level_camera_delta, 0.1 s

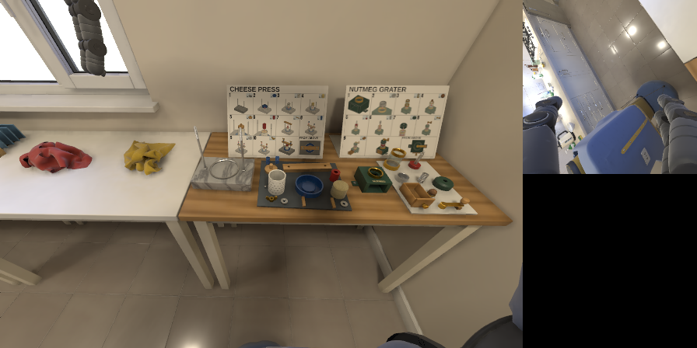R -298 12 272, -33 79 -52, 55 61 57, 152, tips 0 -92 177, 15 90 178, -15 90 178. Base. Head -6 42. Camera 1349, 0 68 74, 100 0 0

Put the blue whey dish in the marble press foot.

R532545552496537488500t500500500i500500500 B500500500
